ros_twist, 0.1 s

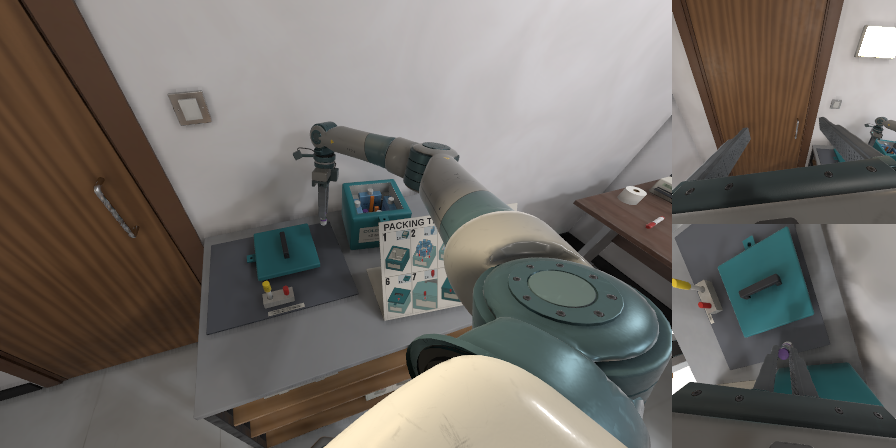R 670 -455 966, -14 17 -98, 61 -76 -22, 20. L 436 472 1554, 89 -36 -27, -32 -93 20, 128. Base. Head -40 44. Camera 118 -52 1569, 55 -46 -70, -64 -77 0

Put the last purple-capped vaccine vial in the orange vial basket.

right_twist: {linear: {x: -0.034, y: -0.072, z: 0.203}, angular: {x: -0.02, y: -0.03, z: 0.18}}
right_gripper: {position: 0.016}
left_twist: {linear: {x: 0.000, y: 0.000, z: 0.000}, angular: {x: 0.00, y: 0.00, z: 0.00}}
left_gripper: {position: 0.128}
cmd_vel: {linear: {x: 0.000, y: 0.000}, angular: {z: 0.00}}
head: {pan: 0.00, tilt: 0.00}
